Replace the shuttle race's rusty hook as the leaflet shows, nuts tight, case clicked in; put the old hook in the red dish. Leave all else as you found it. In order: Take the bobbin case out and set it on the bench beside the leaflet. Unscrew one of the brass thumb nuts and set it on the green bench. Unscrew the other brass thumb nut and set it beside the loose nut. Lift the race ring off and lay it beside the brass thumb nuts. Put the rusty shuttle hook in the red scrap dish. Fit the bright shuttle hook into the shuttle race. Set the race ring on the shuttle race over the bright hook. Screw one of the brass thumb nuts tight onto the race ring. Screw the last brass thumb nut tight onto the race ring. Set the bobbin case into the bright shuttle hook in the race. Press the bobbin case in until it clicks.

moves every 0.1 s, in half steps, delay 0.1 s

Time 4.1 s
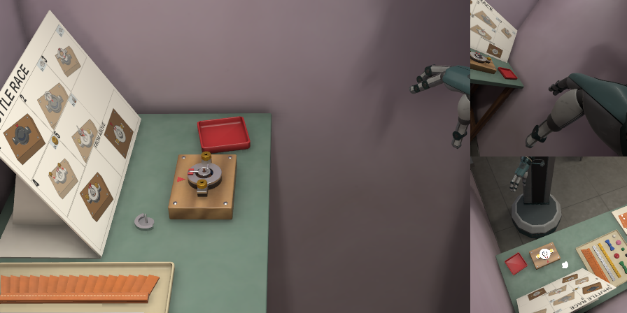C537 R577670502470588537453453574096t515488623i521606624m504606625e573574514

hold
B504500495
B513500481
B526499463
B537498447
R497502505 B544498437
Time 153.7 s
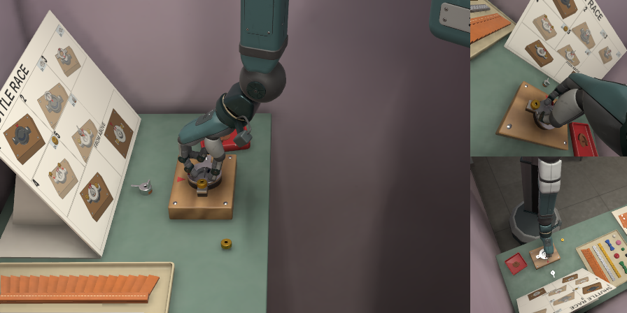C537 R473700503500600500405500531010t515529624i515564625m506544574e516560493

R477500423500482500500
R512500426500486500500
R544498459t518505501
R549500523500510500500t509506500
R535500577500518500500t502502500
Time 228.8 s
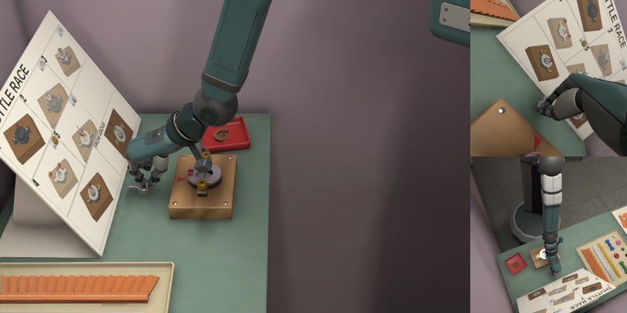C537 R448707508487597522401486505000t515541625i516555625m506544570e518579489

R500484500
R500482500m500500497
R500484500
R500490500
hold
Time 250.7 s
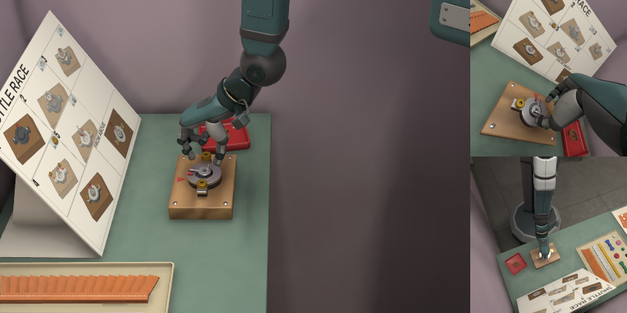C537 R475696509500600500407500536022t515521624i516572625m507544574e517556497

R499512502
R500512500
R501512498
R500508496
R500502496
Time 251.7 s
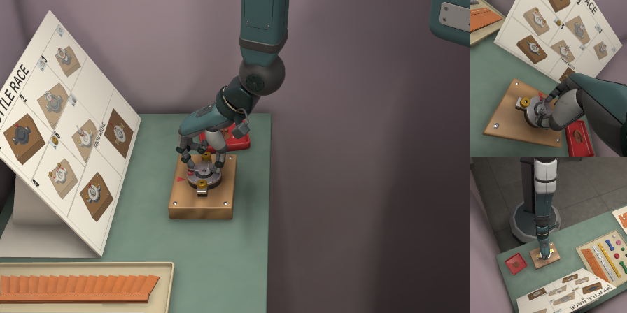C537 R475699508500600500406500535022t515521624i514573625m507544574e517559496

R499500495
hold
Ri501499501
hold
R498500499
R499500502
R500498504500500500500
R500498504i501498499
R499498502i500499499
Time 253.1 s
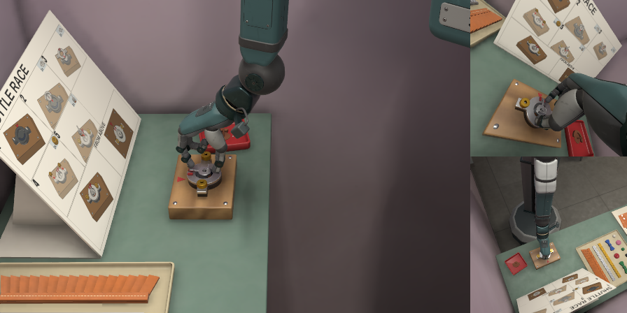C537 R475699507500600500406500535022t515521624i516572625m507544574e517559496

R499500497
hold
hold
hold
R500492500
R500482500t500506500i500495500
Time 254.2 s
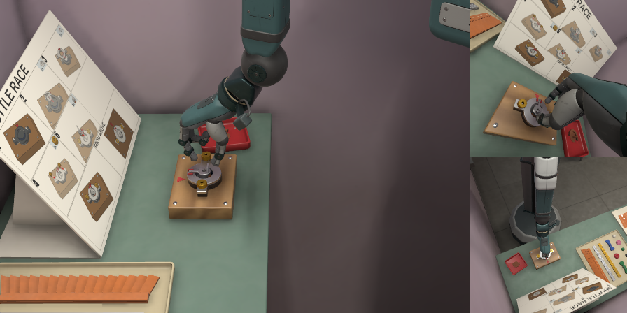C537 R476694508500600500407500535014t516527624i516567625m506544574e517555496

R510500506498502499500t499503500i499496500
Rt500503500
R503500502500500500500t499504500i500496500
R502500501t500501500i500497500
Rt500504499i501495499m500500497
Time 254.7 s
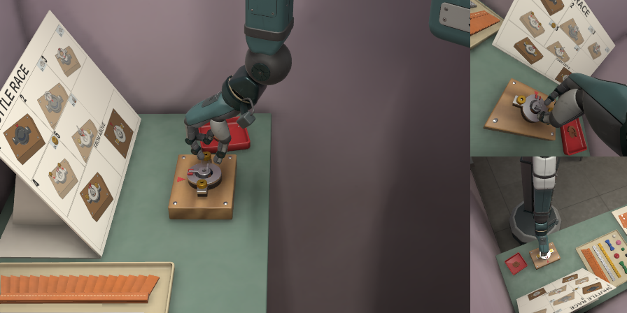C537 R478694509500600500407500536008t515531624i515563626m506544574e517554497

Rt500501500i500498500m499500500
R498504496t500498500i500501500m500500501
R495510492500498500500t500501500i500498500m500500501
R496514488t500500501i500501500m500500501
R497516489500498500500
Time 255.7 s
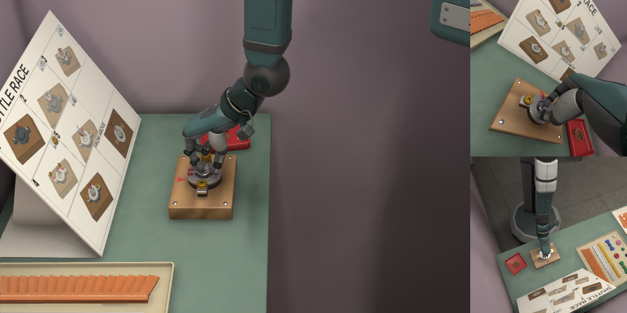C537 R477699506499600500406499535005t515532625i516560625m506544575e517559496

R508524498i499502501
R509528496
R511532497i499504502
Ri499505502
Ri499507502
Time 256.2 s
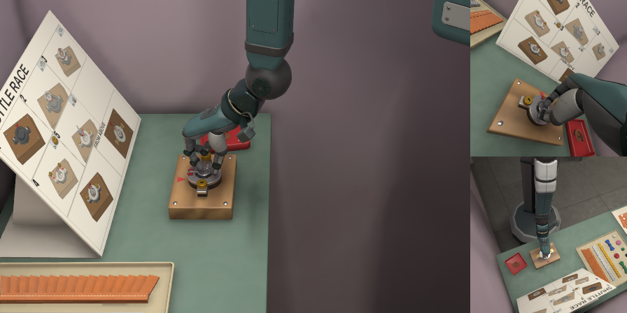C537 R476699507497600501406497535004t515532625i516558624m506544575e517561496

R512524496i499508503
R509516496i498508503
R505504499i498508503
R502494501
R499486502i499507501
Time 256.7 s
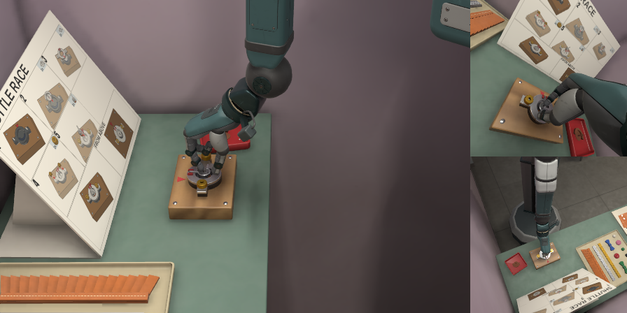C537 R477699506499600500406499535007t515532625i515564627m506544575e517559496

R501480503502498501500i500502500
R503484502506496506500i501497499
R501492503511492509500
R500500504514490511500i500496499
R501502505515490514500i500498499
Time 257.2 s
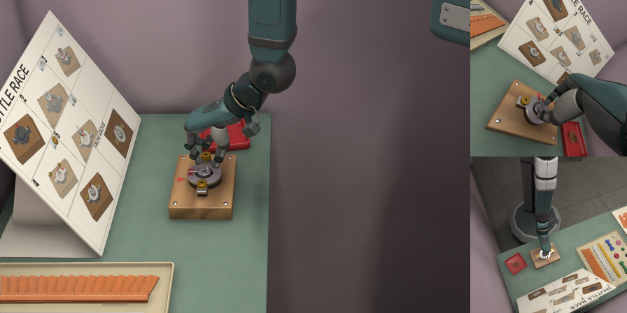C537 R477696507494600507405492529007t515532625i515563626m506544575e517557496

R502502504515490514500
R503502502513492513500
R502504501511494509500
R502508501508496507500
R502510501
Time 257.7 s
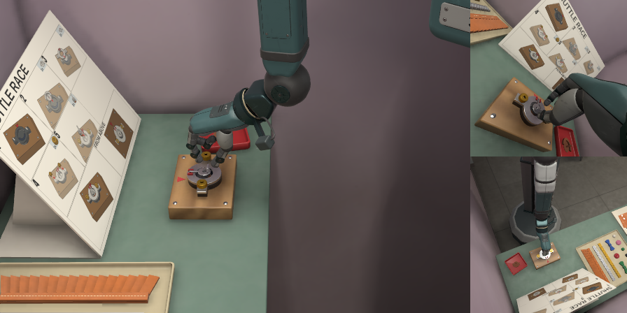C537 R477696508483597517404480522006t515532625i516562625m506544575e517562496

R500510500
R500512500
R500512500
hold
hold
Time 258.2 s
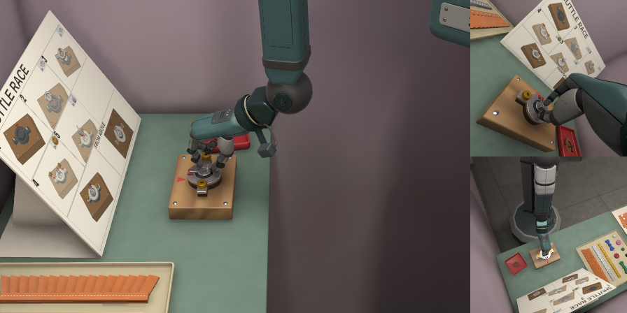C537 R477699508483597517405479521006t515532625i516562625m506544575e517565496

Rt500506499i500496500
hold
Rt500506500i500495500
Rt500504500i501495500
Rt500498500i501495500
Ri501495500
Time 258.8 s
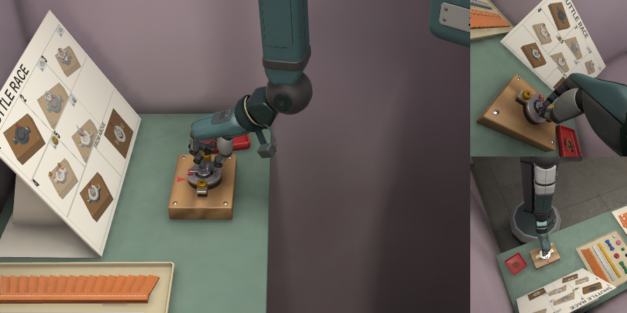C537 R477699508483597517405479521000t515537625i516556626m506544575e517565496

Rt500503499i500498499
R500500500t500508498i500496498m500500497
R500498500
R500496500i501496499m500500497
Rt500504499i500498499m500500497
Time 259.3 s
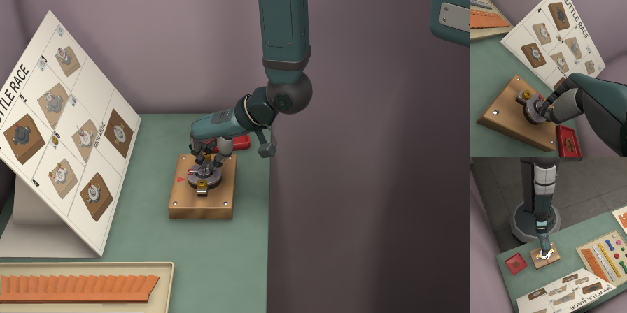C537 R477699508483597517405479522000t515538624i516553625m506544572e517565496

R500496500m500500497
R500496500m500500497
Rt501505499
hold
hold
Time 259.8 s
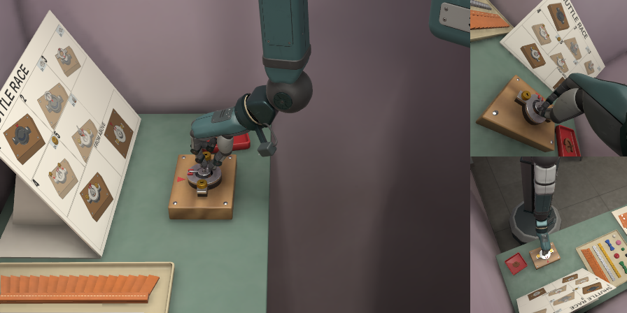C537 R477698508483597517405479521000t515536625i516553625m506544568e517564496

Rt500502499i500499500
Rt500499500i500499500
Rt500498500i500502500
R500498500t500496500i499504500
Rt500495500i499507500m500500502
R500500500i499507501
Rm500500502
Rm500500502
Ri500502500m500500502
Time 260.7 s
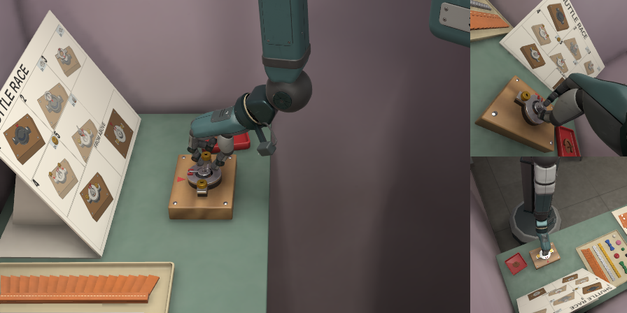C537 R477698508483597517405479521006t515531625i516561626m506544571e517564496

Rm500500502
R500496500m500500502
R500490500m500500502
R502482501
R502470501
R507460504500502504500t500489500i499512500
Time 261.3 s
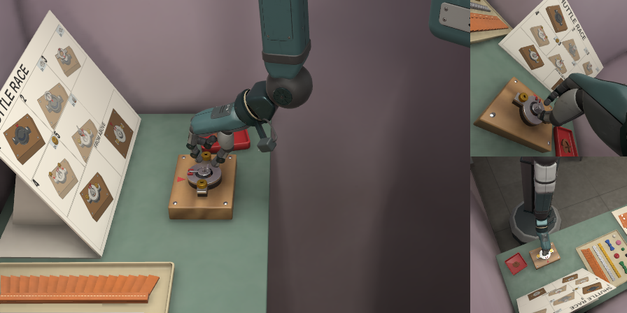C537 R477694508483597517405479522007t515531625i516562625m506544574e517560496

R514452508498508508500t500488500
R522448513494514513500
R528448515492516516500i500504500
R530456516492516516500
R526464516494514513500
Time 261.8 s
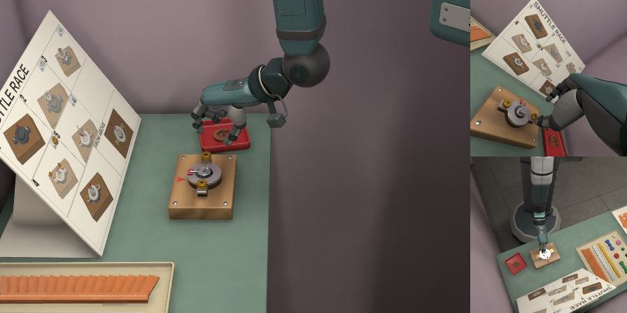C537 R482681511473595515411470533025t515520625i515574625m506544574e518551500

R519472511496510511500
R514482508496508507500
R509492505498504503500
hold
hold
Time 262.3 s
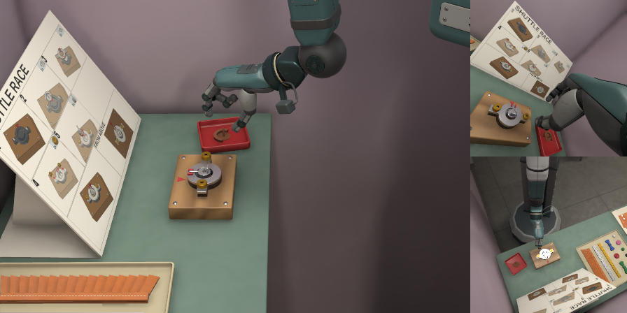C537 R485677513469594514415466539025t515520625i515574625m506544574e519549502

R500500500
hold
hold
hold
hold
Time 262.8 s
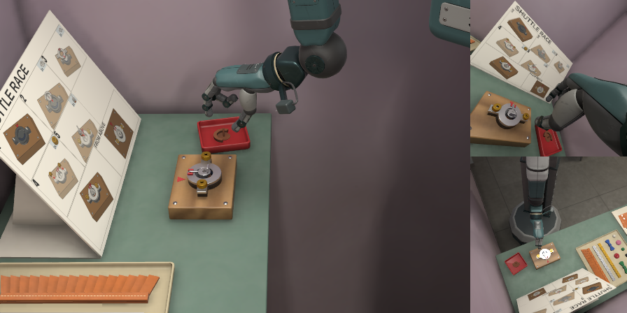C537 R485677513469594514415466539025t515520625i515574625m506544574e519549502

hold
hold
hold
hold
hold
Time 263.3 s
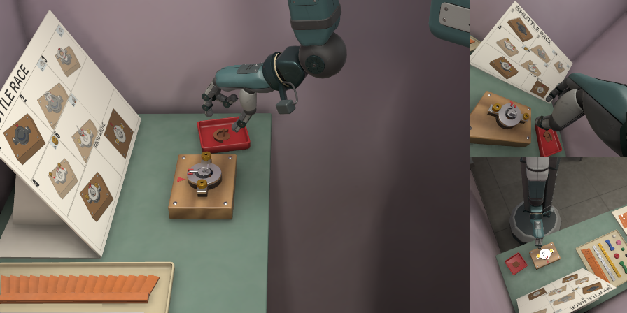C537 R485677513469594514415466539025t515520625i515574625m506544574e519549502

done
